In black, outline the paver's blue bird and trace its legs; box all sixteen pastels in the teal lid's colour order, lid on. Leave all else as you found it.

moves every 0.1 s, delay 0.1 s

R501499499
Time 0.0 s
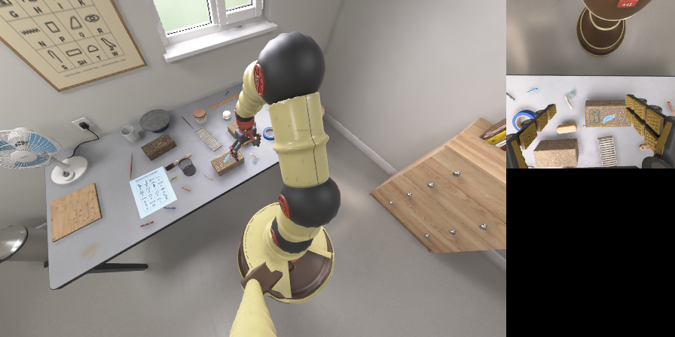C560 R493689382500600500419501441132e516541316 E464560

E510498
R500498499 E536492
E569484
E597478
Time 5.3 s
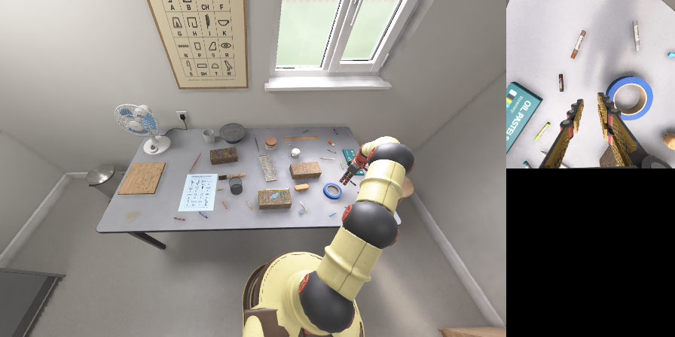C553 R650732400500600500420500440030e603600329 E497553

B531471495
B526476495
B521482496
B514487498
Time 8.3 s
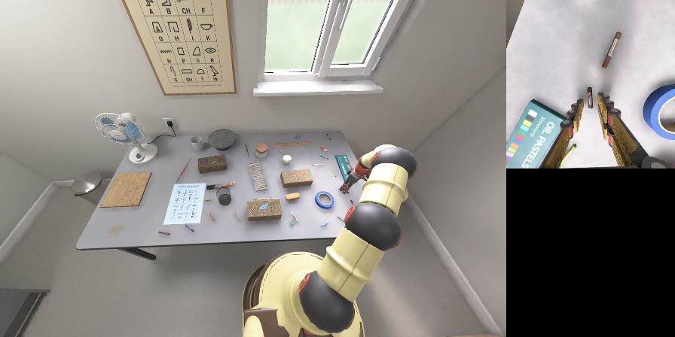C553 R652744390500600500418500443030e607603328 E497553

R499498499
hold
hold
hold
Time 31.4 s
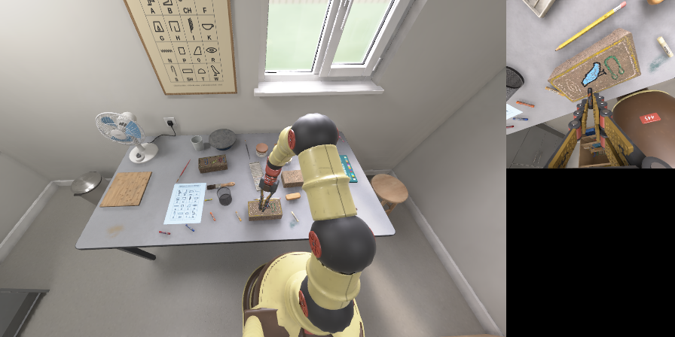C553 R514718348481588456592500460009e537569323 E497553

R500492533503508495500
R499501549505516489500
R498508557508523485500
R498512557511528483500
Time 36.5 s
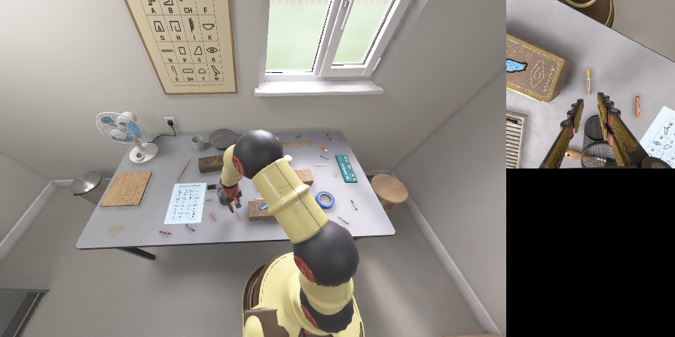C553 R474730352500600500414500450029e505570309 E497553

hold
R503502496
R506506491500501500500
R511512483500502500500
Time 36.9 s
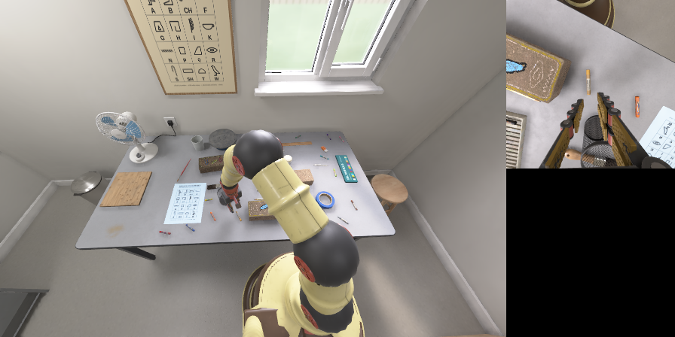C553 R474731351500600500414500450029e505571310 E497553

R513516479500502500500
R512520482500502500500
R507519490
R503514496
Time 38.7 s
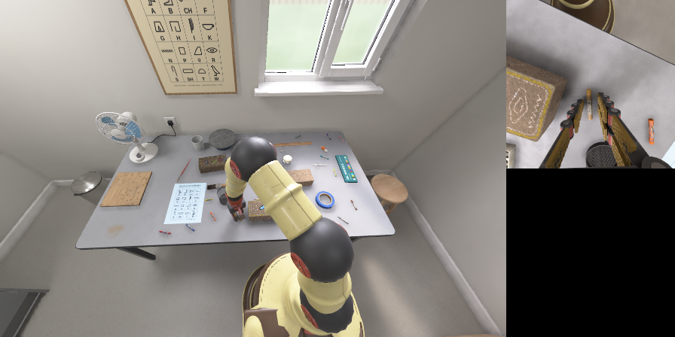C553 R479744344500600500412500452029e502577313 E497553

hold
hold
R501498500500500500478
hold
hold
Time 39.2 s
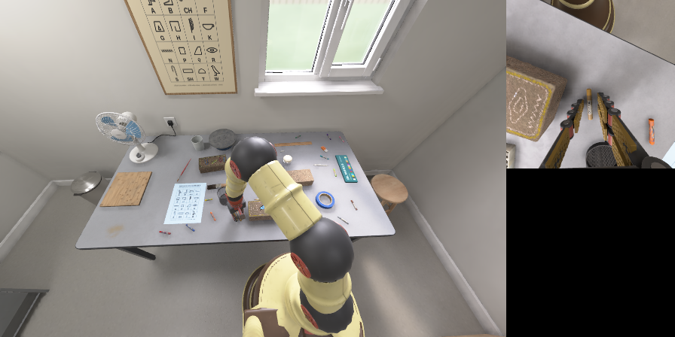C553 R479744344500600500412500452029e502577313 E497553

hold
hold
hold
hold
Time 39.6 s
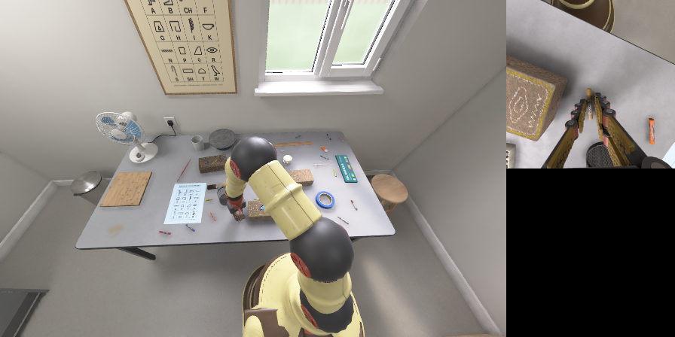C553 R479744344500600500412500452010e502577313 E497553

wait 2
R500498499500500500497
R501498499500500500497
R501498499500500500497
R501499499500500501497
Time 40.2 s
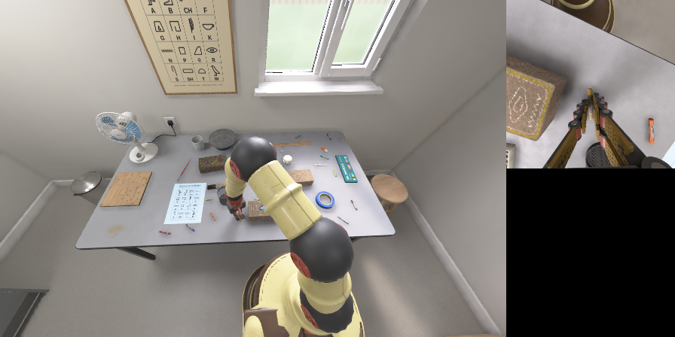C553 R479744344500600500412500452010e502577313 E497553

R501499499500500501497
R501498499500500500497
R501498499500500500497
R500498499500500500497
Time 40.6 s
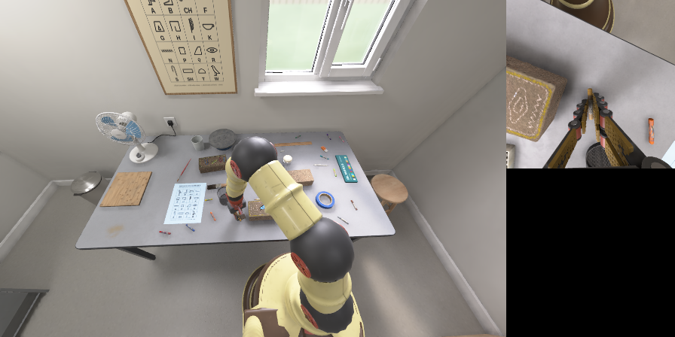C553 R479744344500600500412500452010e502577313 E497553

R501499499500500500497
R501498500500500500497
R501497500500500500497
R501492501500500500497
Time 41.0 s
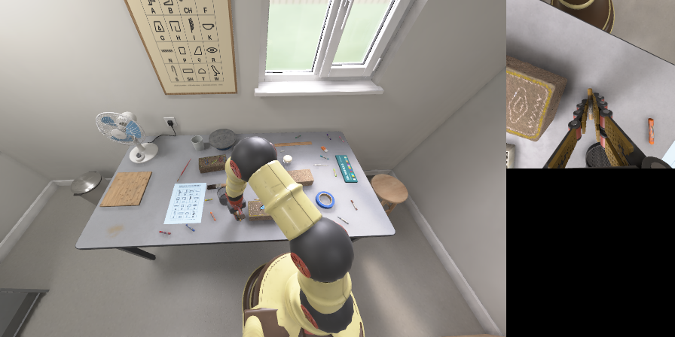C553 R479743344500600499412500452010e503577313 E497553

R502483503501500500497
R504467510501495500497
R507455519500490500497
R512454534499484500497
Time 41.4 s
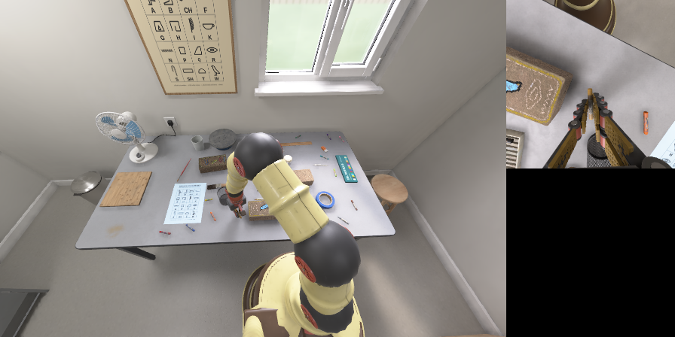C553 R480735347500600500414500448010e505572310 E497553

R516462549500479500497
R519478560500474500500
R520493566500472500500
R521504566500470500500
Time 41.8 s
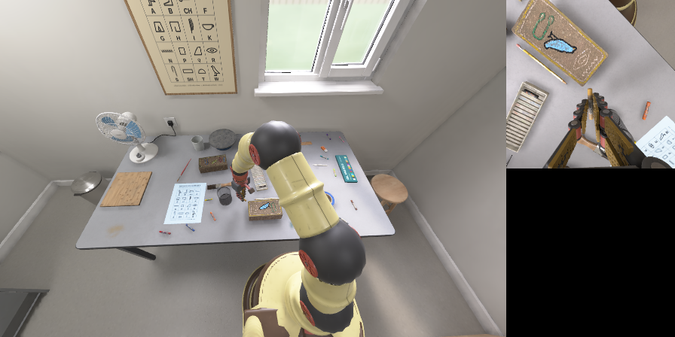C553 R487722372499600499439499421010e515569317 E497553

R521508566502468500500
R522511565502468500500
R522511565502469500500
R521512566502470500500
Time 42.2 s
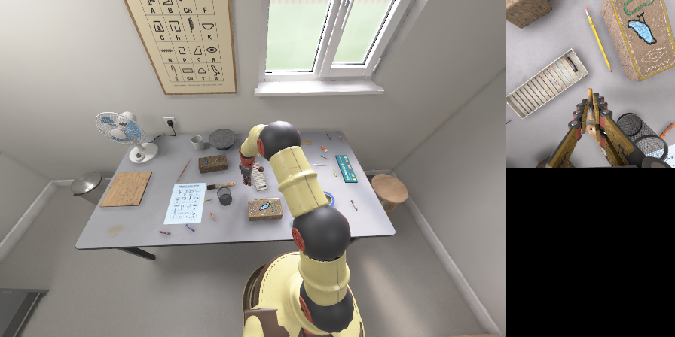C553 R495727399500600498479498402010e520582331 E497553

R521512565502472501500
R519511558502477501500
R517509551502481500500
R514507541502486500500
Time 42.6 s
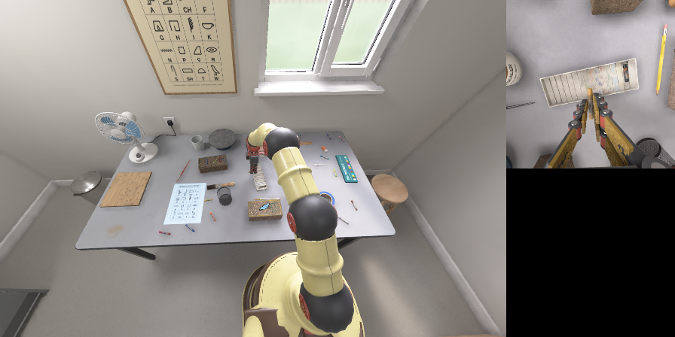C553 R503732423500600499513499401010e524598342 E497553

R511505532502491500500
R507503521502495500500
R505501513501497500500
R503500505
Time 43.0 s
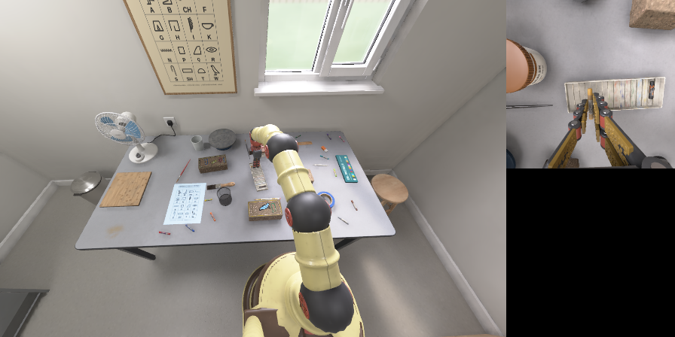C553 R506734433500600500523500403010e526607347 E497553

R502499501
hold
hold
hold
R501507500
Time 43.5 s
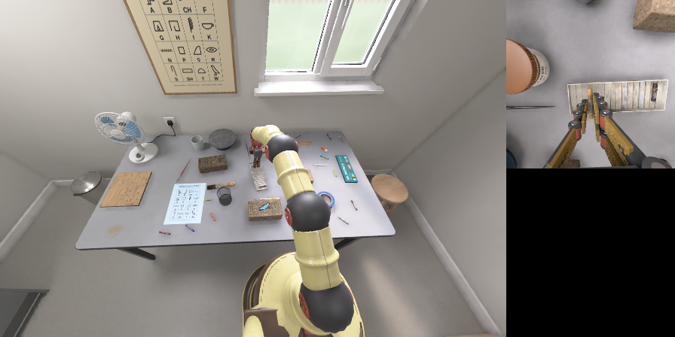C553 R506734434500600500523500403010e526607347 E497553

R502515501
R502518500
R502512500501500500510
R501505499501500500505
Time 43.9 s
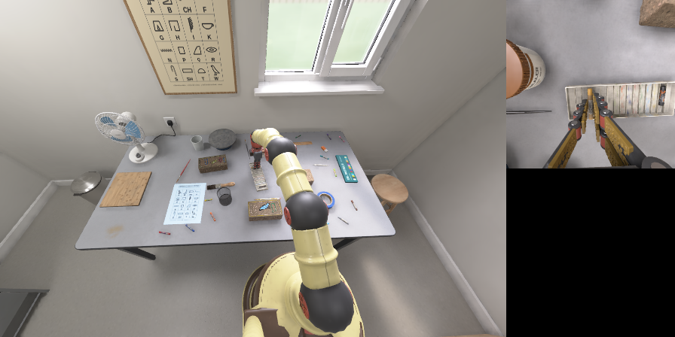C553 R506740434500600499523499403010e526612349 E497553

hold
hold
hold
hold
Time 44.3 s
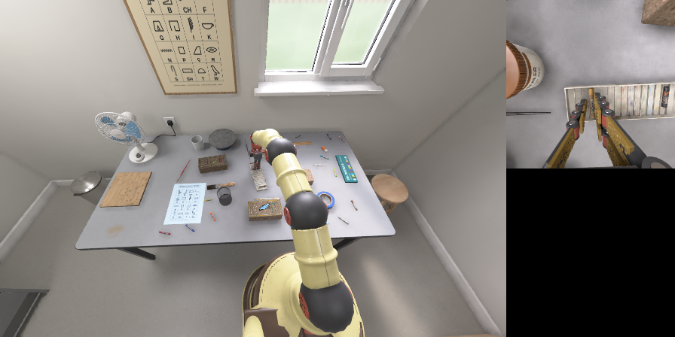C553 R506741435500600500523500403016e526613349 E497553

hold
hold
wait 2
R501497498
hold
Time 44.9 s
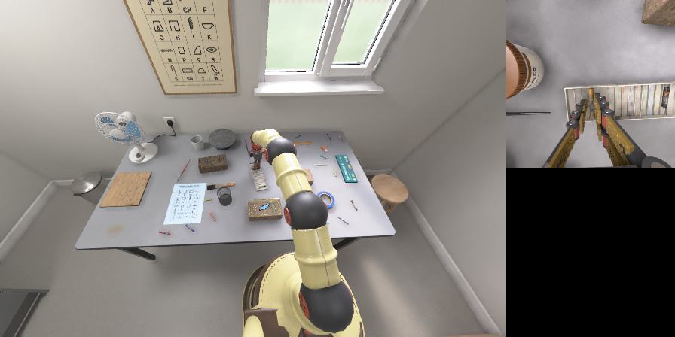C553 R506741434500600500523500403015e526613349 E497553

hold
hold
R499490496
R495482491500500500515
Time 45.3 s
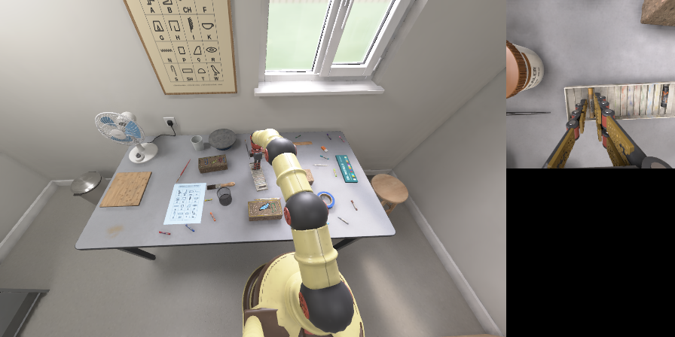C553 R506741434500600500523500403015e526612349 E497553

R484474479500504500500
R473472466500509500500
R463470456500513500500
R459470450499517500500
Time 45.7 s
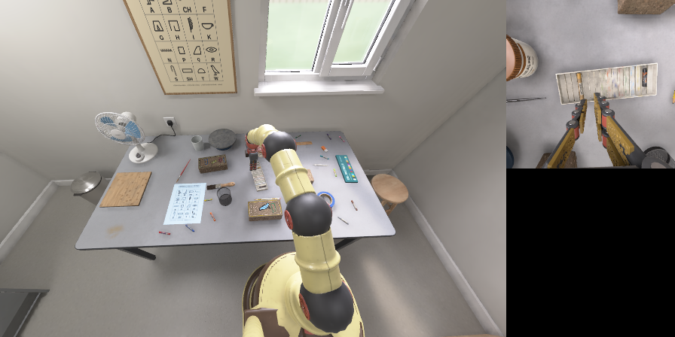C553 R496730422500600501512501401016e520596341 E497553

R458472448499521500500
R457472449499523500500
R457473448499524500500
R457473447498525500500
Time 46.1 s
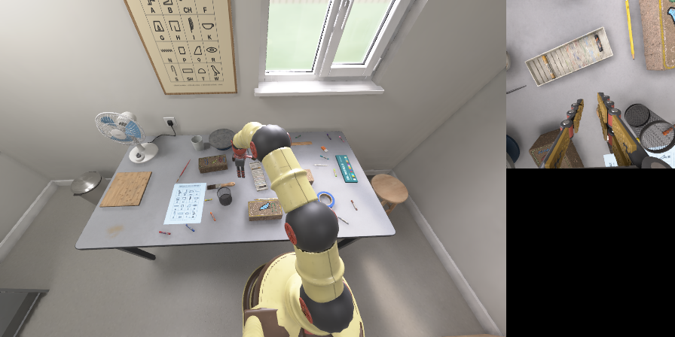C553 R481720404500600501485501401030e514584331 E497553

R457479446498526500500
R455484446499527501500
R454492445499526501500
R454496444499525500500
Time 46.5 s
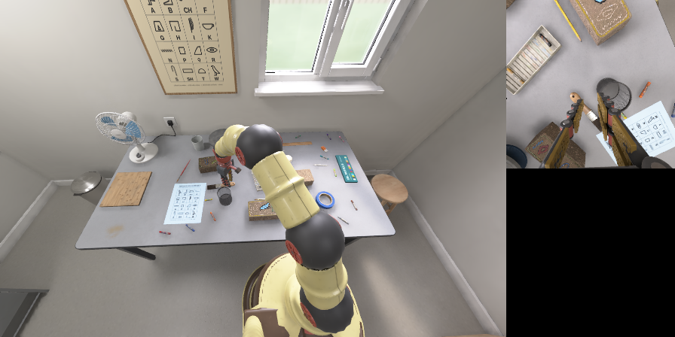C553 R460713380500600501446501416030e503572315 E497553

R455501445498524500500
R456505447499522501500
R465519456499518501500
R474530466499515500500
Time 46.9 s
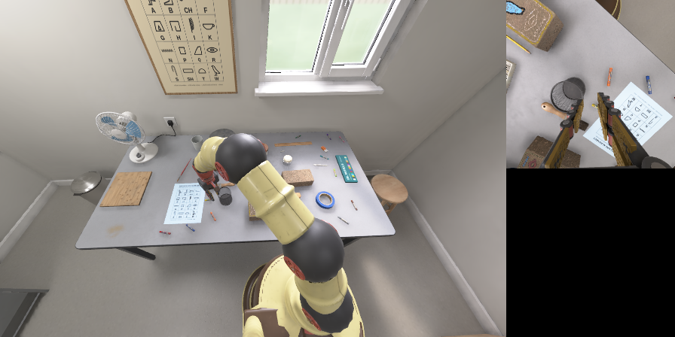C553 R443716359500600501423501436030e493571306 E497553

R483534478499511500500
R488529485499507501500
R493520490500504501500
R496510493500503501500
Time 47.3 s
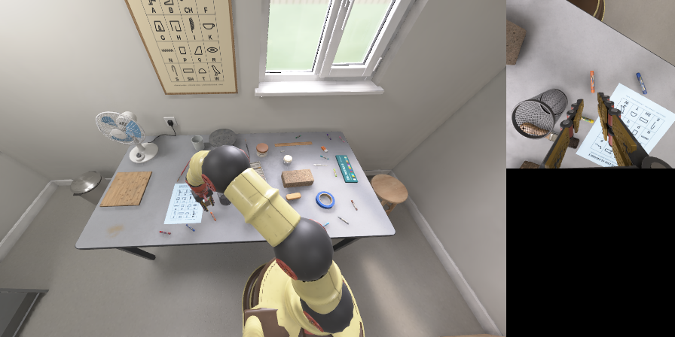C553 R437729352501600500416501446030e487579306 E497553

R499503497
R500500499500500501500
hold
R501498499
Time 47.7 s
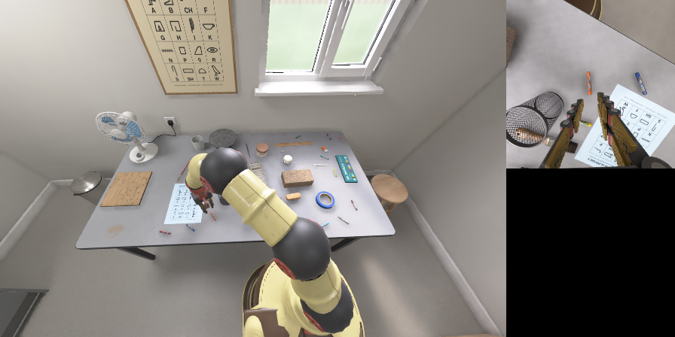C553 R436730351500600500415500447030e486580306 E497553

hold
R504502496
R506507492500499500500
R510514486500498500500
R512519483500497500500
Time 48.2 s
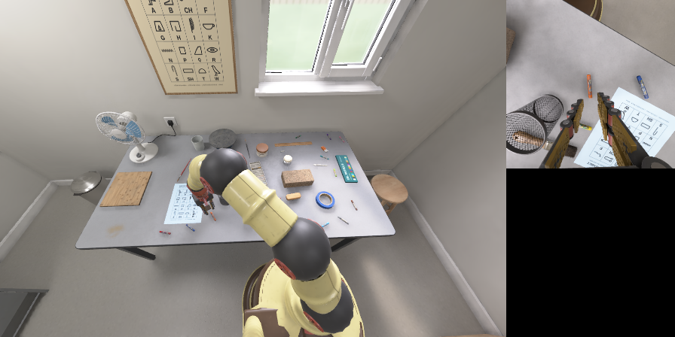C553 R438733349500600500416500445030e486580306 E497553

R512522485
R507520491500499501478
R503514496
R501508498
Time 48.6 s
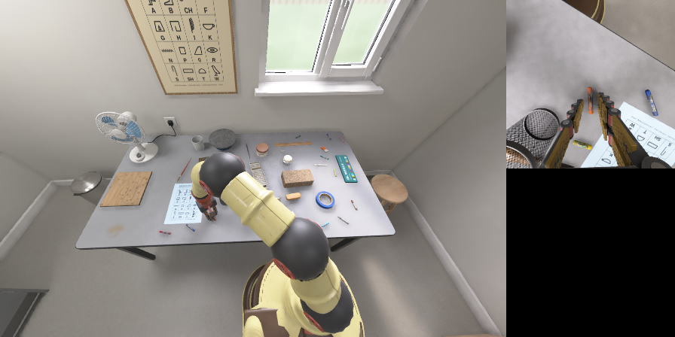C553 R441742345500600500417499444030e484585307 E497553

R501502499
hold
hold
hold
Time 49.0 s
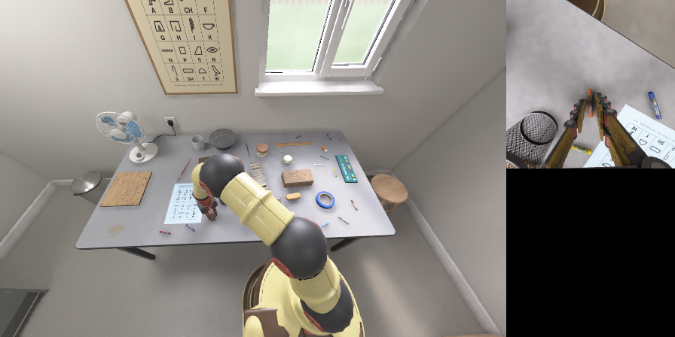C553 R441743344499600500417499444016e484585307 E497553

hold
R500498500500500500497
hold
R501498499500500500497
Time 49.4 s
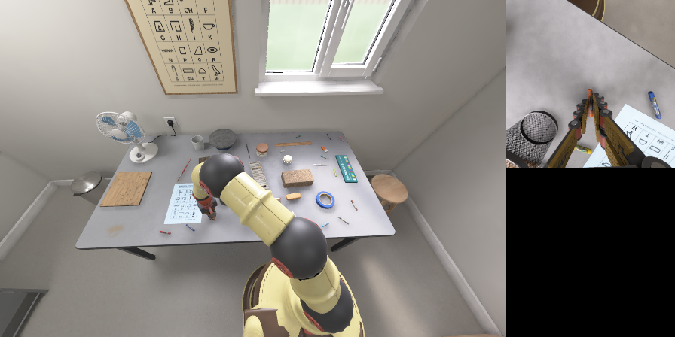C553 R441743345499600500417499444010e484585307 E497553

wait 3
R502491500
R503480502
R507463507501496500500
R513449511500492500500
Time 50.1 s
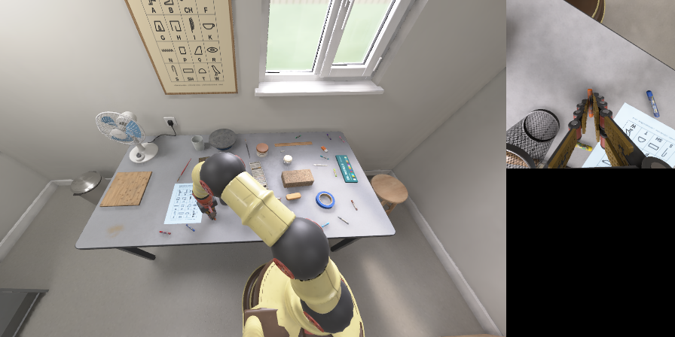C553 R442740345500600500417499444009e485583306 E497553

R519440518500487500500
R526441524500483500500
R535458536500480499500
R544478545500478499500
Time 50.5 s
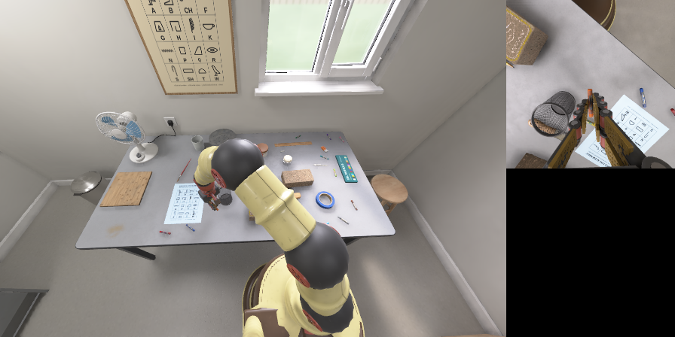C553 R450716354499600501431500428009e499566304 E497553

R550494551500476499500
R552498552500475500500
R552503551500474500500
R551507550501474499500
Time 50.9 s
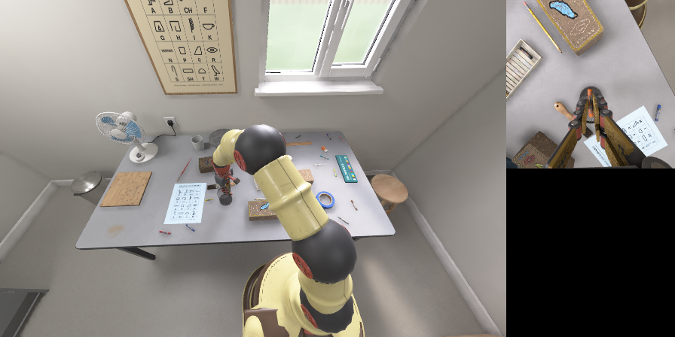C553 R470713374499600500459499409009e510568314 E497553

R549516548501474499500
R548522548501475499500
R548527547501477500500
R546527546501479500500
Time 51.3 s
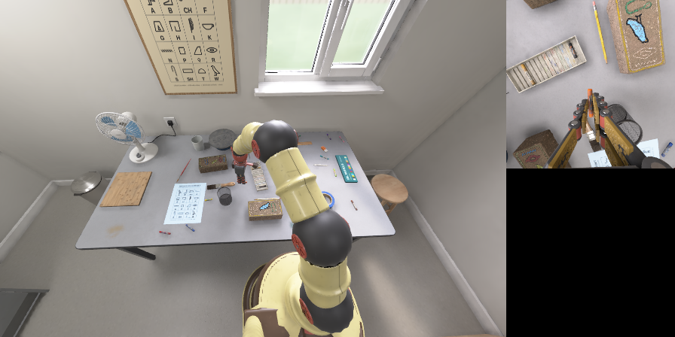C553 R486719392500600499489499401009e516575324 E497553

R542524541502482500500
R537521536502485500500
R531516528502489500500
R524513522501493499500
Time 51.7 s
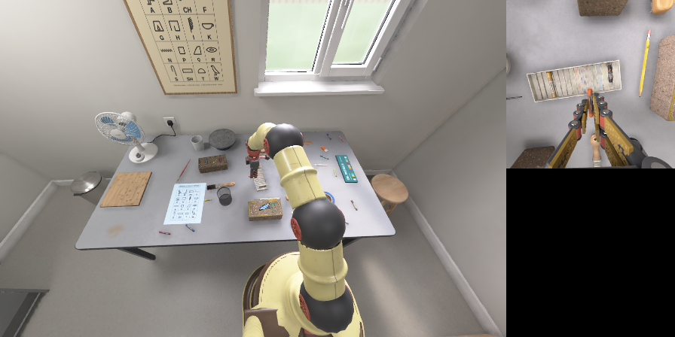C553 R503729409499600499515499401009e524588336 E497553

R517508515501496499500
R510505509
R506501504501499500500
hold
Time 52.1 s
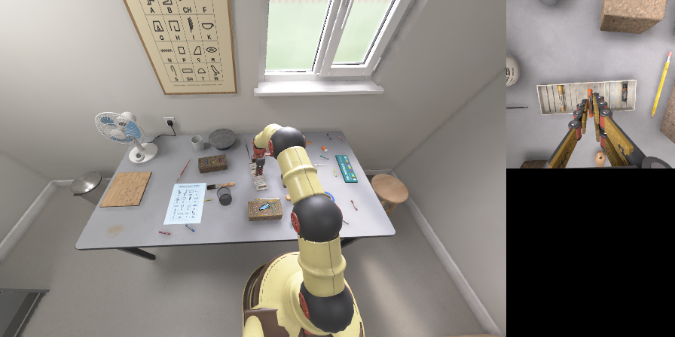C553 R510734417500600499522499403009e528594340 E497553

R501498499
R500498498501500500500
hold
R501498499
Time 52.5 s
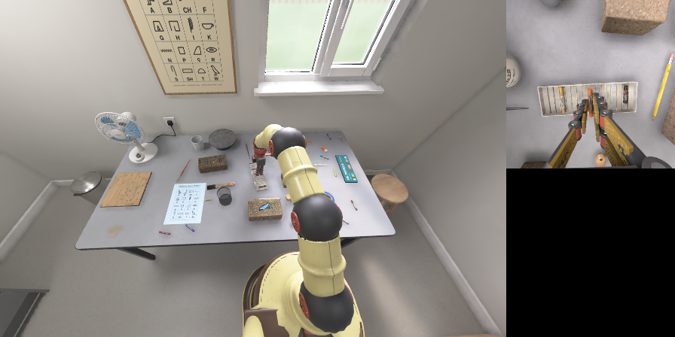C553 R510734417500600500523500403009e528594340 E497553

R501500499
R500507499
R499515498
R499517498
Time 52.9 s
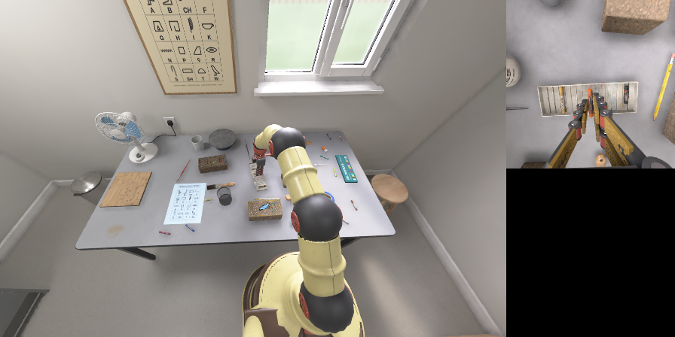C553 R510735417500600500523500403009e528595341 E497553

R500513499500499500506
R501505500
R501500499
hold
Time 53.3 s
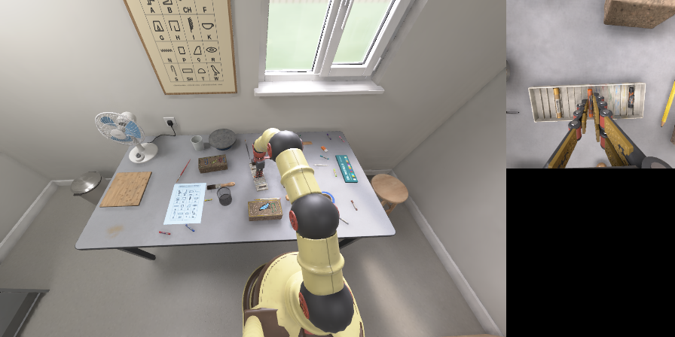C553 R510741417500600500524500403009e527599342 E497553

hold
hold
hold
hold
R498490497
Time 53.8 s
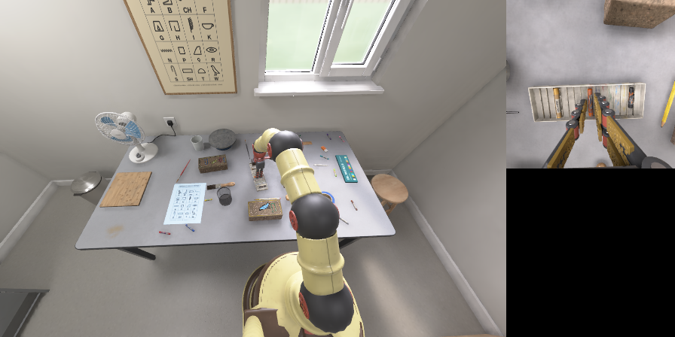C553 R510741417500600500524500403016e527599342 E497553

R492482494500500500514
R476472487500501500500
R461469478
R448468472500501500500
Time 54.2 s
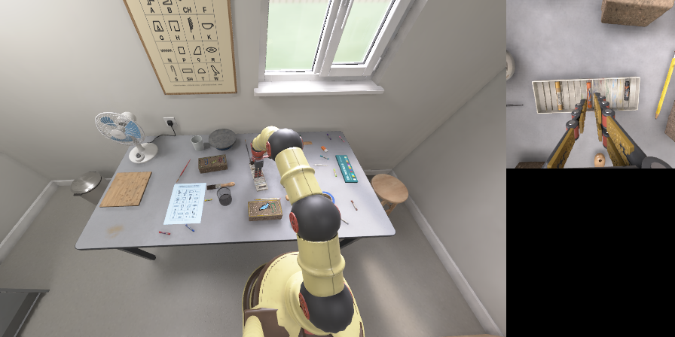C553 R503734413500600500523500403016e522591337 E497553

R443469469
R441470468499502500500
R441469468499503501500
R440471467
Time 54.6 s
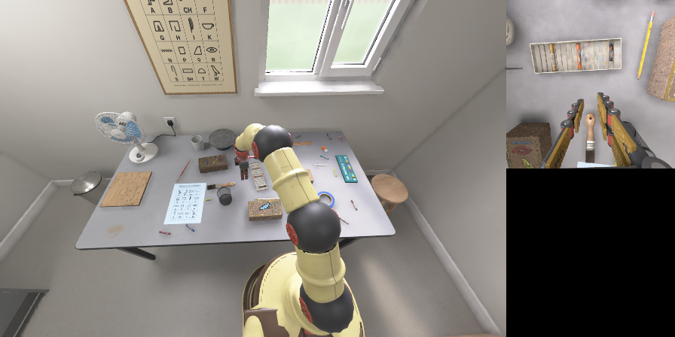C553 R483723403501600501522501402030e514583330 E497553

R439474467499502501500
R438482466499502500500
R436491466499502500500
R436502465499502500500
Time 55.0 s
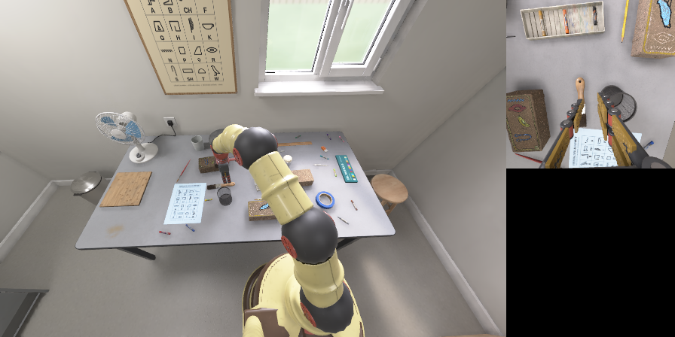C553 R454713388501600501518500402030e498578318 E497553

R440512467499502501500
R450523471500502501500
R459530477500502501500
R469530482
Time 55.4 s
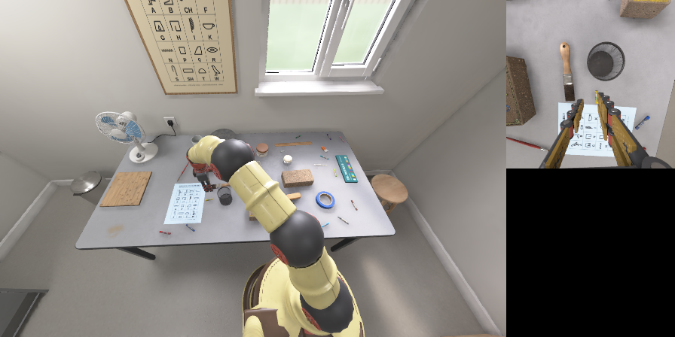C553 R431720376501600500515500401030e486586315 E497553

R477524487
R485515492
R492509494
R497503497
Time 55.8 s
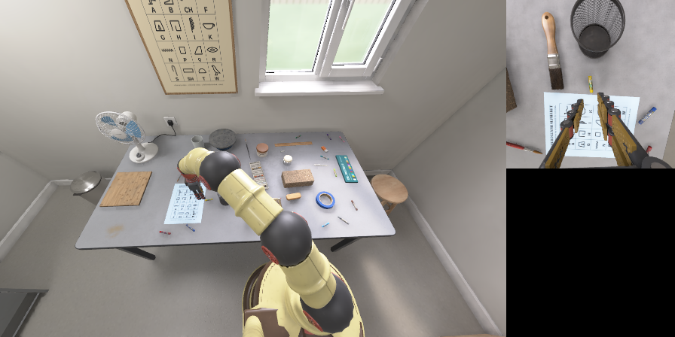C553 R423729371501600500515500401030e481592314 E497553

hold
hold
R501498499
hold
R505502499
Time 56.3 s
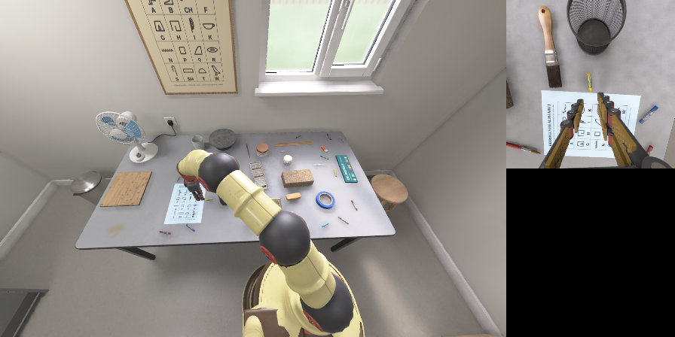C553 R421730370500600500514500401030e480593314 E497553

R510507500500499500500
R518514502500497500500
R522519504500496501500
R520521502500497501500
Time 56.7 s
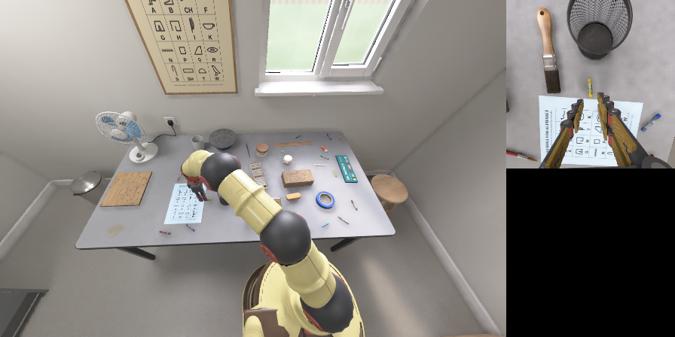C553 R426735371500600500517500401030e481594316 E497553

R512519501500498500478
R505514499
R502509499
hold
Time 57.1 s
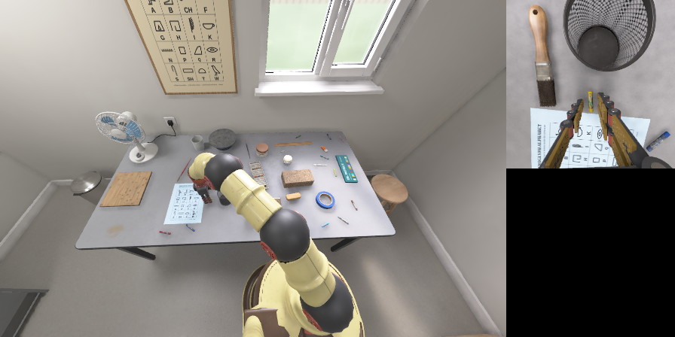C553 R430743372500600499520499402027e482599318 E497553

hold
hold
R501498499
hold
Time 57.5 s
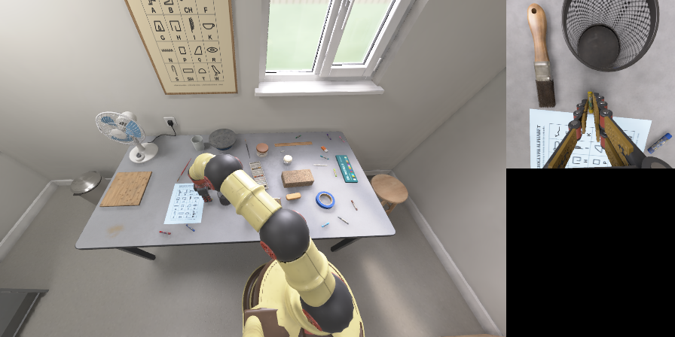C553 R430743372500600499520499402010e482599318 E497553

hold
R502491499501500500497
R503482500
R505465501500500501500
R510452502
R515440505
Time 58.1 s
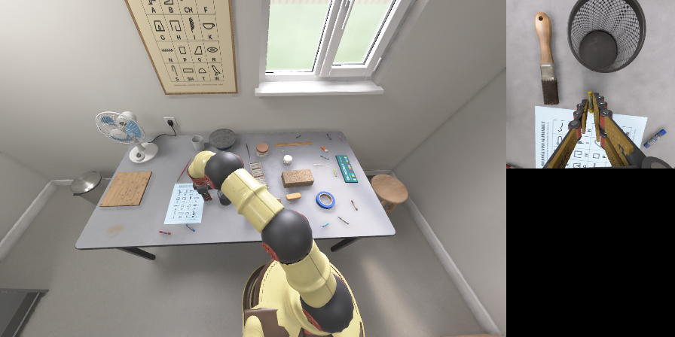C553 R432734372499600500520500402009e486590316 E497553

R523440507
R538455512500499499500
R554475518
R563492521499499499500
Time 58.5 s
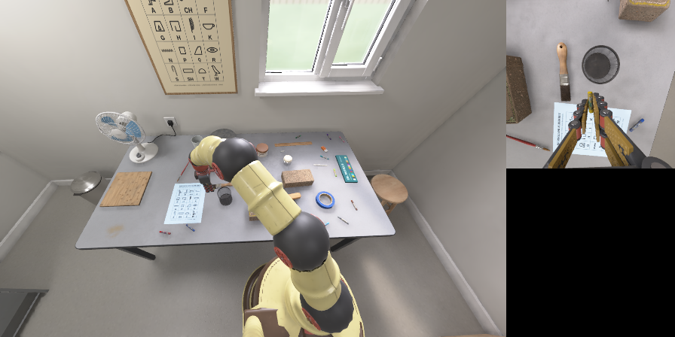C553 R440715376499600501520501402009e493578314 E497553

R565498523
R565502522500499500500
R565506521
R563514520
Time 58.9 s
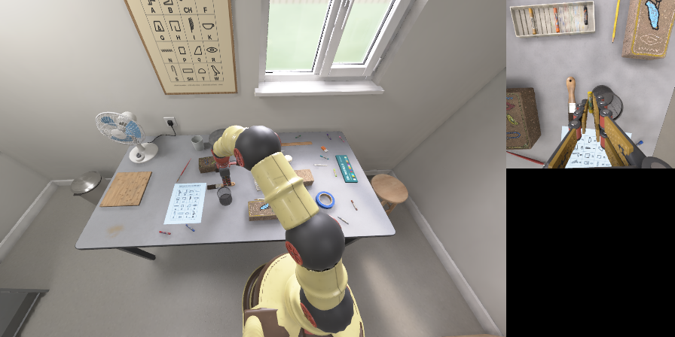C553 R469714386499600500521500402009e510573319 E497553

R561523519500499499500
R558527520
R556527519
R550524516501499499500
